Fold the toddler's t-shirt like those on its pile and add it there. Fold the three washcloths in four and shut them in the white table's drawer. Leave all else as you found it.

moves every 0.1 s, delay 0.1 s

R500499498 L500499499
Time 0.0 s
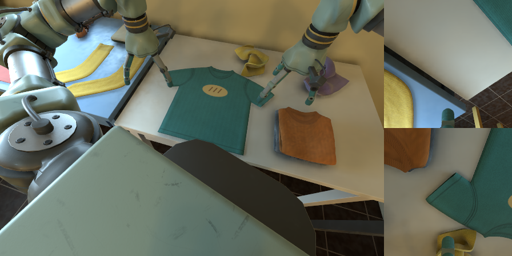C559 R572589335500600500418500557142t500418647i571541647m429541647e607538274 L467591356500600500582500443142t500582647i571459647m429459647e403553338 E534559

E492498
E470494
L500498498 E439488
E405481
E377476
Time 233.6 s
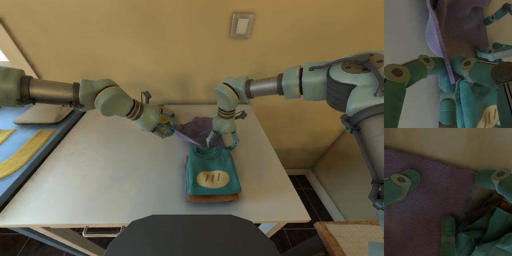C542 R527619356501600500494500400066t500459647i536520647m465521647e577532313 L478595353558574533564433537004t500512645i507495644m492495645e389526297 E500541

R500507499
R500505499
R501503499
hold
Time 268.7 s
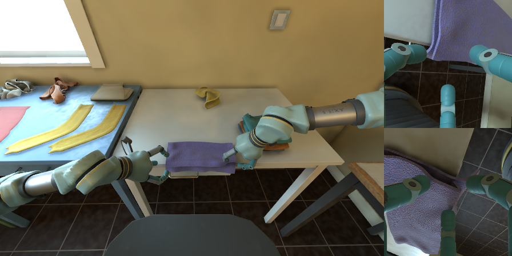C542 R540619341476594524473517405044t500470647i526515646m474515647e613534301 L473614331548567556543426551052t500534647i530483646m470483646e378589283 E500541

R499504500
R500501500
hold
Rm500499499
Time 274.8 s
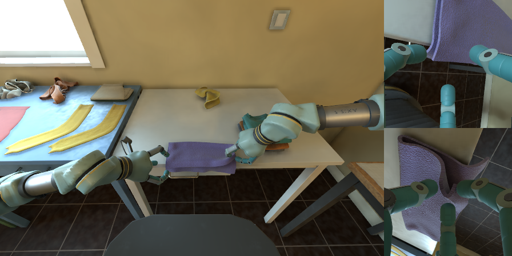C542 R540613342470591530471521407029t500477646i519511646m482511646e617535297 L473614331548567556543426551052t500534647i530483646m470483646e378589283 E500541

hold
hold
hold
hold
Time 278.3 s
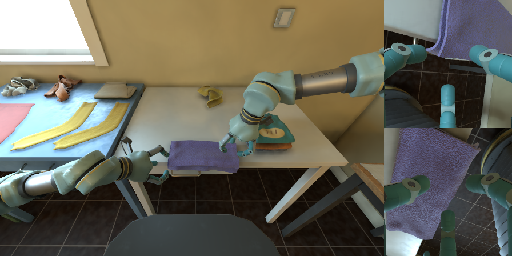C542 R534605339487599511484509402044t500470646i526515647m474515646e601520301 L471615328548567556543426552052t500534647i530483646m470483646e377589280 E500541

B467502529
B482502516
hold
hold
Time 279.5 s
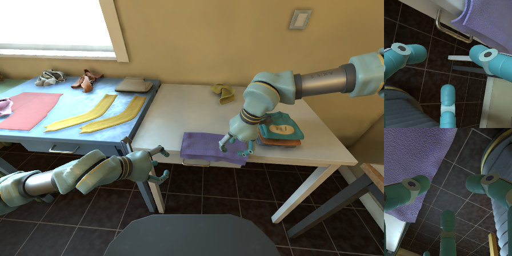C542 R536604340488598512482510402044t500470646i526515647m474515646e602521302 L473614330549567556543426551052t500534647i530483646m470483646e378589282 E500541

hold
L500497500501501499500t500503500i502498500m498499500
L501495502502502498500
L501492505503504496500m498499500
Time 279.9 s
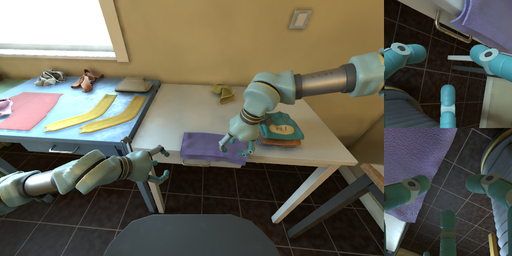C542 R536604340488598512482510402044t500470646i526515647m474515646e602521302 L473614330550566556543425550054t500535647i530483646m470483646e378589282 E500541

L502489507505505495500i501499500
L501487508506506493500
L502485509507507492500
L502484510508507492500
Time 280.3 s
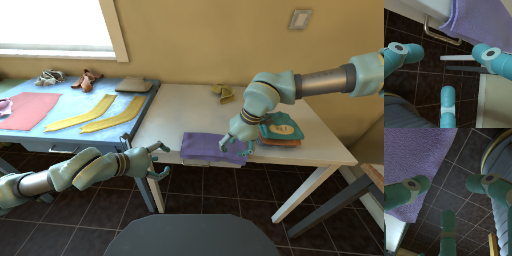C542 R536604340488598512482510402044t500470646i526515647m474515646e602521302 L474610333557560556541420544057t500537647i532481646m468482646e376589279 E500541

L502484511508508492500
L502484511508508492500
L503484511508508491500
L503484511508508491500
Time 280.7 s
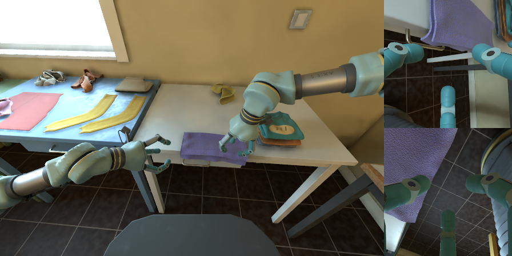C542 R536604340488598512482510402044t500470646i526515647m474515646e602521302 L475605337567549555537413532058t500537647i532481646m468482646e373588275 E500541

L503485511507508491500
L503485510507507492500
L502486509506506493500
L501489507505505495500
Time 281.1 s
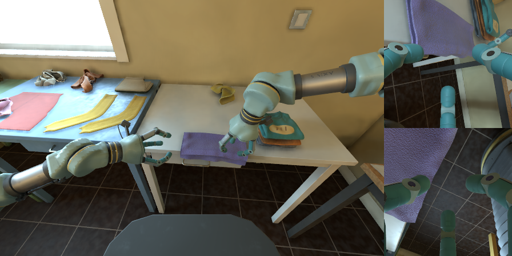C542 R536604340488598512482510402044t500470646i526515647m474515646e602521302 L476600341577537552530407522058t500537647i532481646m468482646e372587274 E500541

L501492505504503496500
L501495502
hold
hold
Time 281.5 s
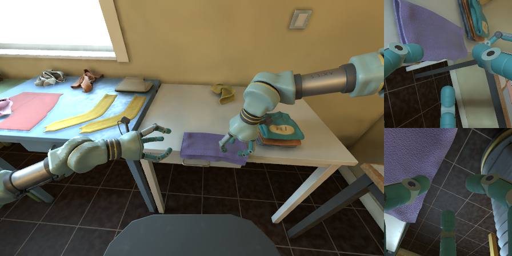C542 R536604340488598512482510402044t500470646i526515647m474515646e602521302 L476598342580531551526405517058t500537647i532481646m468482646e371586274 E500541

hold
hold
hold
L501499498
L502499498500501500500
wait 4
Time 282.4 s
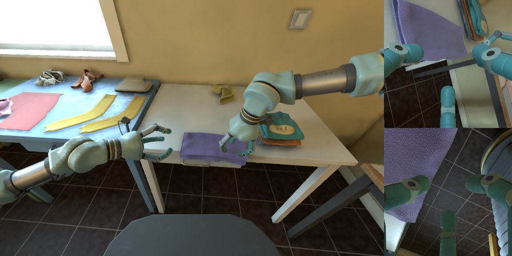C542 R536604340488598512482510402044t500470646i526515647m474515646e602521302 L477598342581531550526405517058t500537647i532481646m468482646e371586274 E500541

L502498498
L504497496500501499500
L508495493500503498500e501497504
L512492491501505496500e501496505
L515489488501506494500
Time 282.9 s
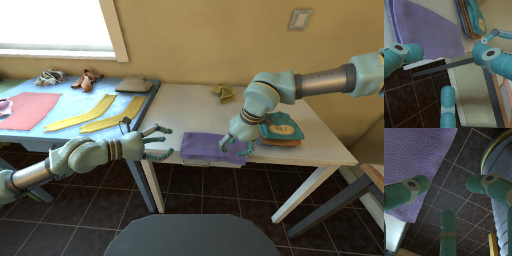C542 R536604340488598512482510402044t500470646i526515647m474515646e602521302 L478597341582530549525405516058t500537647i532481646m468482646e371586274 E500541

L519486485501508493500
L522484482500509491500
L524480480500510490500e506496512
L525477479500510488500e506495513
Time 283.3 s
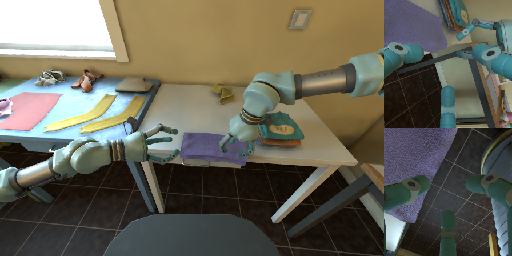C542 R536604340488598512482510402044t500470646i526515647m474515646e602521302 L485592336588522541518403514058t500537647i532481646m468482646e372586276 E500541

L526474478500510487500e506493514
L525472478500510485500e507494514
L524469479499509484500e508493515
L522468482499507484500e509493516
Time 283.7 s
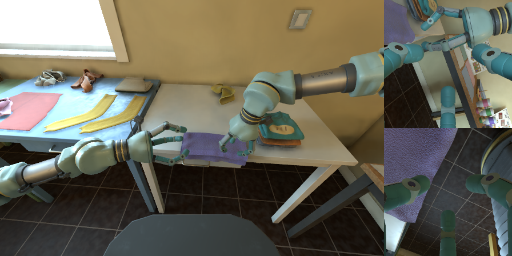C542 R536604340488598512482510402044t500470646i526515647m474515646e602520302 L493583329595507530504401513058t500537647i532481646m468482646e374584280 E500541

L520467485498505484500e509491516
L518469488497502484500e510492517
L516471492495500484500e510492517
L514474498494498486500e510492517
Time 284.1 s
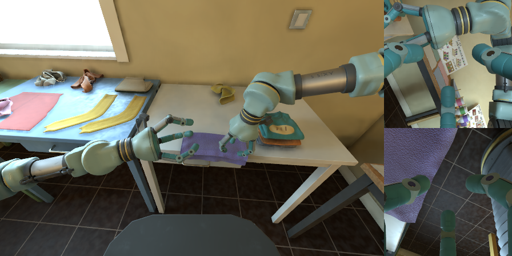C542 R536604340488598512482510402044t500470646i526515647m474515646e602521302 L499572324596490525485402515058t500537647i532481646m468482646e376581285 E500541

L511478503493495488500e511491517
L509484508492492490500
L507492512492490493500
L505499516491488497500
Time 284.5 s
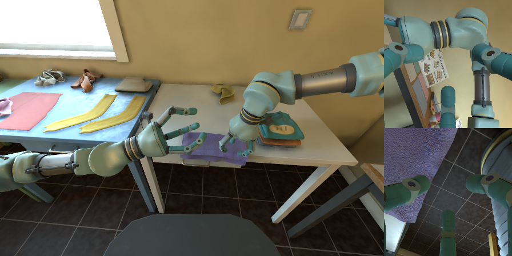C542 R536604340488598512482510402044t500470646i526515647m474515646e602521302 L503565326592479533471407522058t500537647i532481646m468482646e380577291 E500541

R500499499 L503506518491486501500
L501513519490485505500
L499521519491484509500
L496527519491484512500
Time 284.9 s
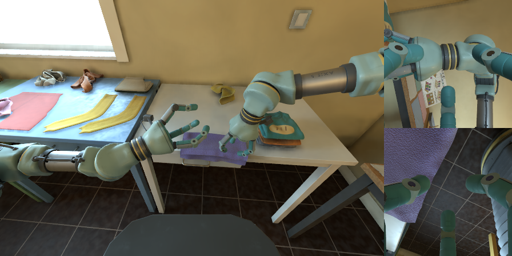C542 R536604340488598512482510402044t500470646i526515647m474515646e602520302 L503568333586484549468409527058t500537647i532481646m468482646e383571296 E500541

L494531517491485515500e510487511
L491534514492486518500e510486510
L488536511493486520500
L486537508493487521500
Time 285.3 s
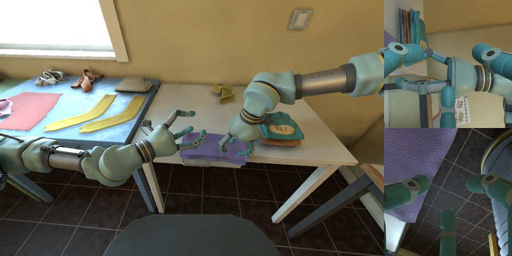C542 R536604340488598512482510402044t500470646i526515647m474515646e602521302 L501580340577504564479407531058t500537647i532481646m468482646e386566300 E500541

L483536506494489522500
L482534503494491522500
L481532501495492522500
L480528499495493521500
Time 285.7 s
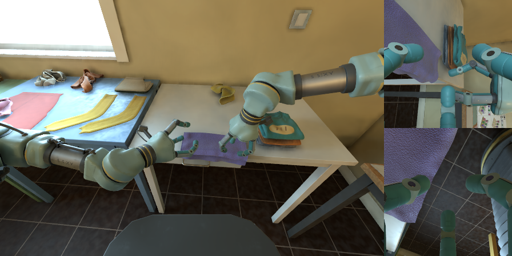C542 R536604340488598512482510402044t500470646i526515647m474515646e602521302 L495593342564527572499407536058t500537647i532481646m468482646e389561303 E500541

L481524498496494519500
L483520497496495517500
L485517497497497514500
L487513497498498512500
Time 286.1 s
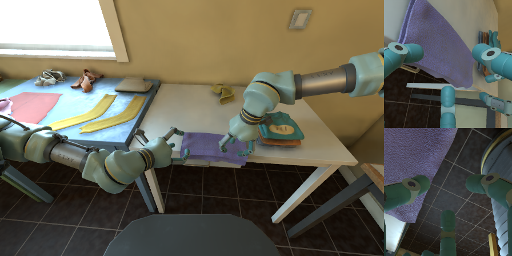C542 R536604340488598512482510402044t500470646i526515647m474515646e602521302 L488603342551543574517410541058t500537647i532481646m468482646e391556305 E500541

L490509498499498509500
L493505498499499506500
hold
hold
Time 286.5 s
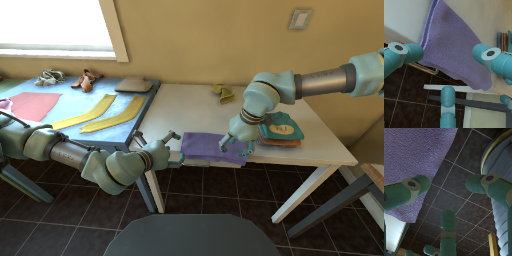C542 R536604340488598512482510402044t500470646i526515647m474515646e602521302 L484606342545549574525413543058t500537647i532481646m468482646e392554306 E500541

hold
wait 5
R498499501t500494500i505503500m495503500 L500500499500499500500
R495499504499499499500 L501502499500498500500
R491499509 L503505498500496500500
